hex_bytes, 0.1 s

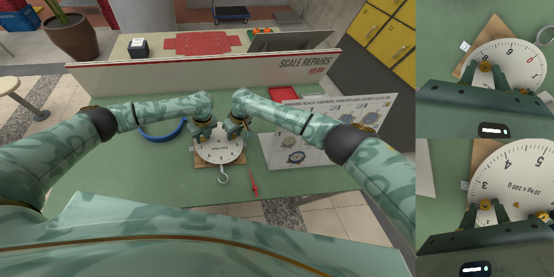R 116 566 367, 0 100 1, -85 1 -52, 38. L -21 566 351, 0 100 0, 85 0 52, 38. Base. Head 9 58. Camera 633, 0 85 53, 100 0 0

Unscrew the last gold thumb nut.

7FF80D7FA805805AC7A708048037FA8037FCAC7A72800800800800800
